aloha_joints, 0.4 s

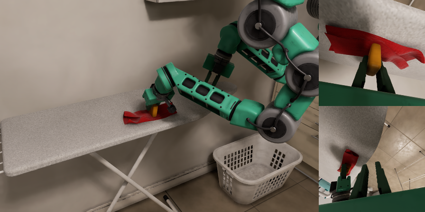R joints -49 -23 37 113 130 135 56, 276 79 994, 22 26 -94, -81 -49 -33, 20. L joints 9 -52 55 99 39 -81 -3, 433 244 914, 58 -16 -80, 27 96 0, 21. Torso joints 343. Base. Camera -310 908 1453, 64 -61 -47, -69 -72 0
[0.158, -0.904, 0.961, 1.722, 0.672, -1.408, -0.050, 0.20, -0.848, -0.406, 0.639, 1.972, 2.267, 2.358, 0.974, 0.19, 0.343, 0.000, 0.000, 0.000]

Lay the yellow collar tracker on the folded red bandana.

[0.136, -0.874, 1.017, 1.675, 0.671, -1.544, 0.045, 0.15, -0.848, -0.406, 0.639, 1.972, 2.267, 2.358, 0.974, 0.19, 0.343, 0.000, 0.000, 0.000]
